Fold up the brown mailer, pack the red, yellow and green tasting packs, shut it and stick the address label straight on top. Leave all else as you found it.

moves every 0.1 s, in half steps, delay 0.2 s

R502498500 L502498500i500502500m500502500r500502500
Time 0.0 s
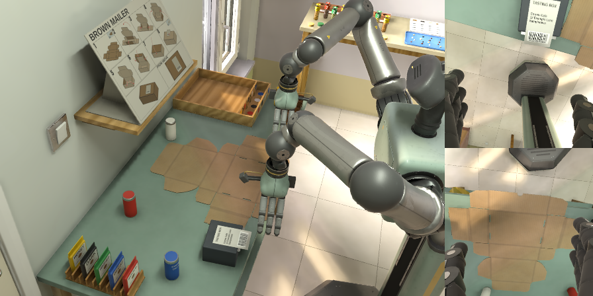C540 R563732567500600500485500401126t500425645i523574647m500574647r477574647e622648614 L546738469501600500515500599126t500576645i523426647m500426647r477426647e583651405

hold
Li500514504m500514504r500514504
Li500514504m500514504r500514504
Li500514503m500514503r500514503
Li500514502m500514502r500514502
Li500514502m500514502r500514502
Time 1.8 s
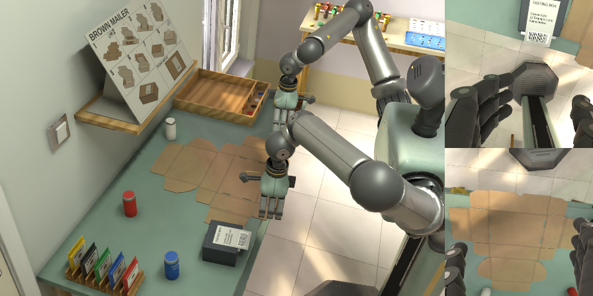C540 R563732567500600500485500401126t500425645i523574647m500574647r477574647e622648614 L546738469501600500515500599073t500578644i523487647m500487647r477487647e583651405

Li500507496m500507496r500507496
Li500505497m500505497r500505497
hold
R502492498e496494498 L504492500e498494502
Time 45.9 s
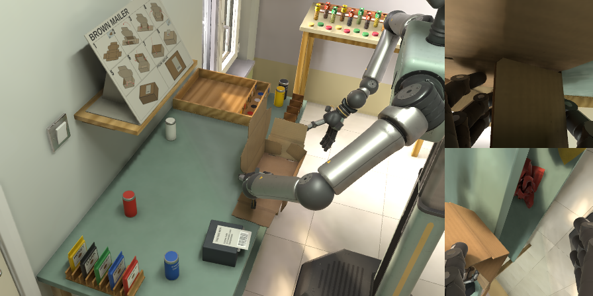C540 R611793627437577486575564516126t500425645i523574647m500574646r477574647e687687687 L549799567515556581402500519054t500546645i523453645m500474646r477474646e571709459

Rt500498499
hold
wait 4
Rt500498500 L505532488497500506500
L503534488496500502500
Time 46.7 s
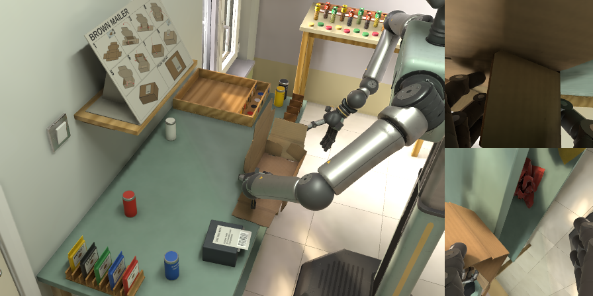C540 R611793627437577486575564516126t500424644i523574647m500574646r477574647e687687687 L548799567515556581402500518049t500541645i523452645m500474646r477474646e571709459

Rt500499500
hold
L505532488497500510500
hold
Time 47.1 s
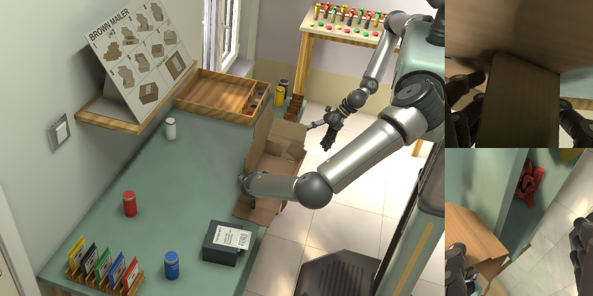C540 R611793627437577486575564516126t500423645i523574647m500574646r477574647e687687687 L548799567517557581402503518048t500540645i523452645m500474646r477474646e571709461

Lt500499500
Rt500500499 Lt500499499
Lt500498499
Rt500501500 Lt500495499
Lt500493499
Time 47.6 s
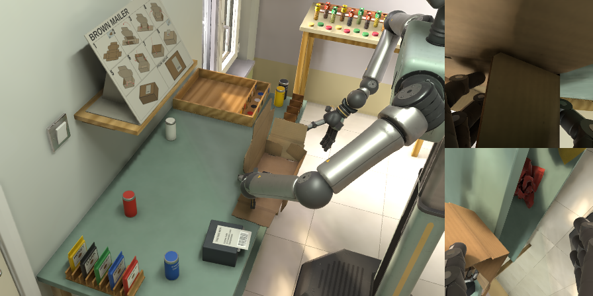C540 R611793627437577486575564515126t500424645i523574647m500574646r477574647e687687687 L548799567517557580402503518050t500541645i523452645m500474646r477474646e570709461

Lt500491499
hold
Rt500499500
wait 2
R498490484502508496500t500504500i500496500m500496500r500496500
R495482471503516494500t500507500i500493500m500492500r500493500
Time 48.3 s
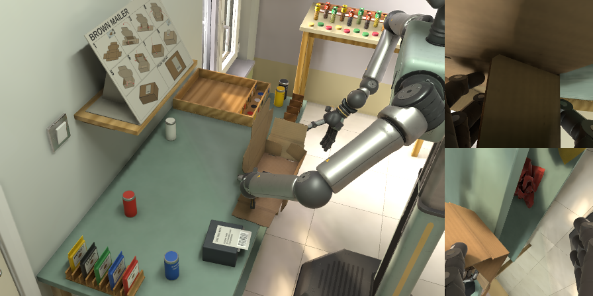C540 R611793627437577486575564516126t500425645i523574647m500574646r477574647e687687687 L548799567517557580402504519049t500540644i523451645m500474646r477474646e570709461

R491480465501518492500t500510500i500491500m500490500r500491500
R491482465501518492500t500510500i500490500m500490500r500490500
R489482467501516494500t500509500i500490500m500490500r500490500
R489484467500514496500t500507499i500489499m500489500r500489499
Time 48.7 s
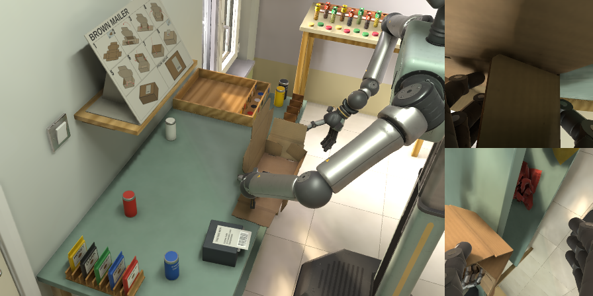C540 R611790623439579492579561509117t500432646i523567647m500566647r477567647e684690686 L548799567517557580402503519049t500540644i523451645m500474646r477474646e570709461

R487486471502514496500t500506499i500490499m500495500r500490499
R485486468500514496500t500506499i500496500m500495500r500496500
R480484464500518498500t500507499i500497500m500496500r500497500
R478484460502520498500t500501501i500496501r500496501
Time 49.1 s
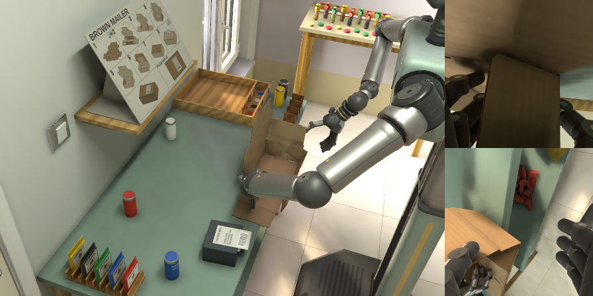C540 R608787616442581500581558499096t500441645i523554646m500555647r477554646e679696684 L548799567517557580402504519048t500540644i523451645m500474646r477474646e570709461

R480484460500518498500t500509501i500491500m500491500r500491500e439552464
R480486464500516500500t500518500i500487500m500487500r500487500e419544462
R479488466500516500500t500518499i500491500m500490500r500491500e380534450
R475494471500512498500t500496499i500506500m500505500r500506500e418524460
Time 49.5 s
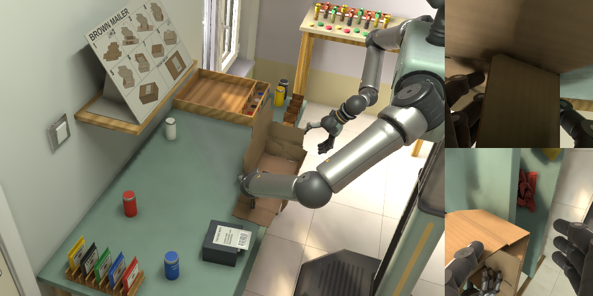C540 R604783609443582507581557488085t500447646i523549647m500550647r477549647e669706679 L548799567517557580402503519048t500540644i523451645m500474646r477474646e570709461

R462498482t500488499m500509500e510524483
R455500491502500500500t500484499e571536493 L507530487
R456500498t500488499e584544486
R456504498t500491499e573546475
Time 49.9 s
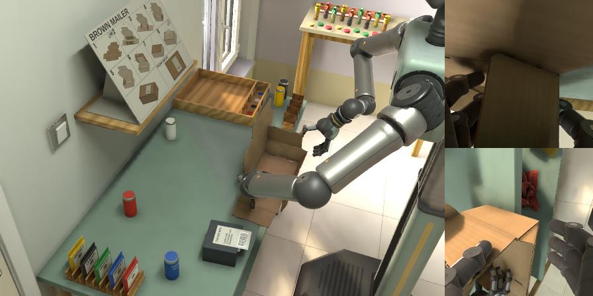C540 R598782603445582512580557481075t500454645i523547647m500547647r477547647e657712672 L548799567518557580402504519048t500540644i523451645m500474646r477474646e570709461

R457508490498498498500e563554458
R462512482499498494500t500497499e559570436
R470518477497500488500e560584408
R478524480498500484500t500501500e562586380
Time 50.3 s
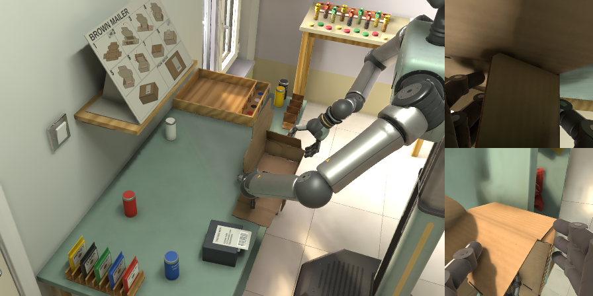C540 R589783602445583512581556481090t500443644i523550647m500551646r477550647e672723667 L548799567517557580402503519048t500540644i523451645m500474646r477474646e570709461

R482528484496500478500t500502500e557584355
R485534492495500473500t500503501m500498501
R485534507495498467500t500504501m500499500
R492526515495490467500t500504501
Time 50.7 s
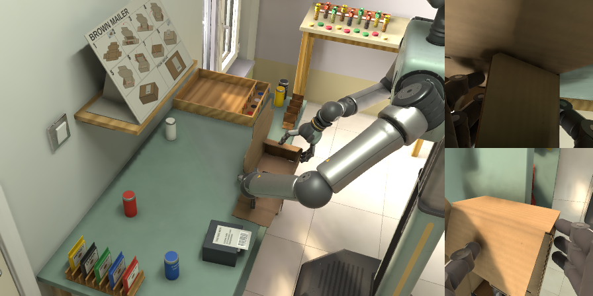C540 R584788598456589510587545480091t500442644i523552646m500551646r477550647e685740642 L548799567517557580402503518048t500540644i523451645m500474646r477474646e570709461

R498516520495482469500 L505530486497500510500
R500514524497478470500t500506501i500496500m500498500r500498500
R500512522499476474500t500508501i500496500m500497500r500497500
R502508518503472488500e471500465
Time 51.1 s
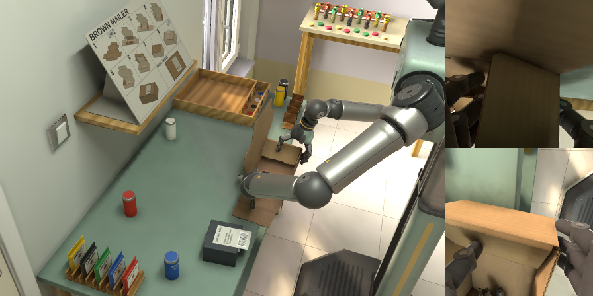C540 R584793600477597503596523485087t500445644i523552646m500551647r477550647e685749607 L548799567517557581402503519048t500540645i523451645m500474646r477474646e570709461

R507506515508468501500t500506500r500498500e499500490
R511506513510466505500t500504500e512500505 L507530487
R511506515509464507500t500499500i500502500m500502500r500503500e515500512
R509504515509464507500t500500501e512500517
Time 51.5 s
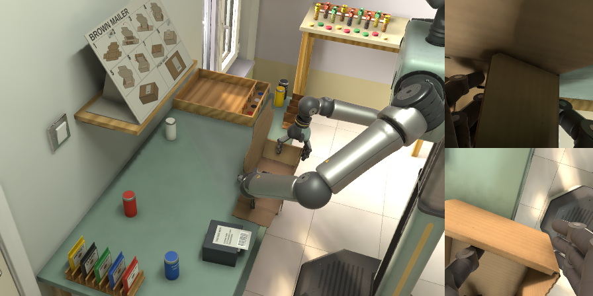C540 R585795604486599501599513506083t500448645i523548646m500549646r477547647e680749597 L548799567517557581402504519048t500540644i523451645m500474646r477474646e570709461

R505502515509466509500t500501500e509500529
R497502514511466509500t500504500e503500547
R491500513513468507500i500501500e496500562
R489498513515468508500t500506501e492498576
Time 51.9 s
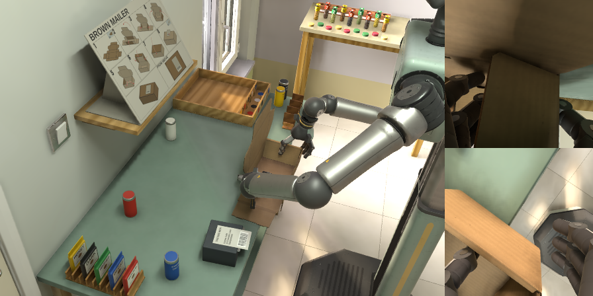C540 R587797607480598504593518533088t500444645i523550646m500550647r477550647e683749602 L548799567517557580402504519048t500540644i523451645m500474646r477474646e570709461

R489498513515466510500t500506501e489492589
R489496511513466509500t500506501e484482603
R487496511515468508500t500506500e478470616
R485496511517468508500t500506500e471458624
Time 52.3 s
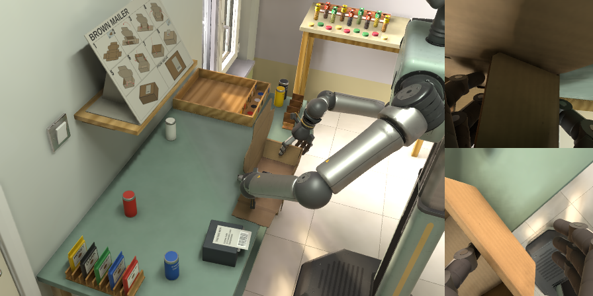C540 R586797610472596508580518557087t500446645i523550646m500550646r477550647e683748618 L548799567517557580402504519048t500540644i523451645m500474646r477474646e570709461

R483496510517470510500e463446625
R479496512519470510500e452436622
R479496512521472510500e445430605
R479496512521472510500e439428590
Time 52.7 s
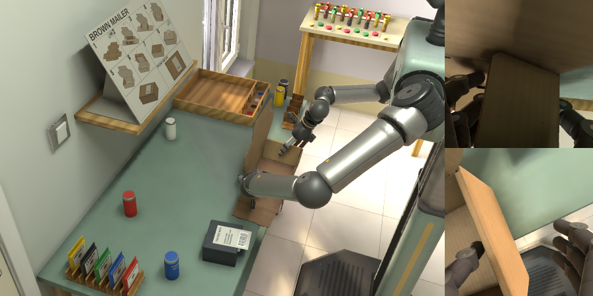C540 R583796612464592513564514576084t500448645i523550646m500550646r477550647e677740644 L548799567517557580402503518048t500540644i523451645m500474646r477474646e570709461

R481500512519474506500e441440562
R483508508517478496500t500503501e450478515
R486514501512484483500e461520466
R488520495505490472500t500502501e466554422
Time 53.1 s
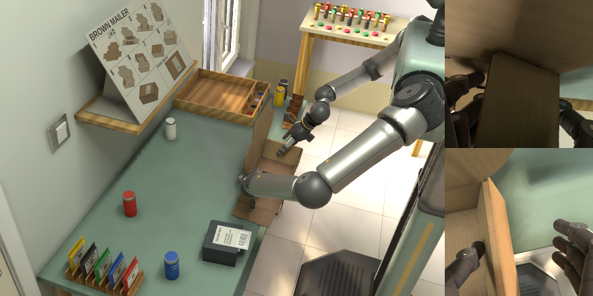C540 R578795614455588519546505589083t500449645i523550646m500550646r477550647e665726663 L548799567517557580402504518048t500540644i523451645m500474646r477474646e570709461

R497524492499498470500e461558406
R503516494498500480500e470534437
R502506498501500492500t500501500e486510475
hold
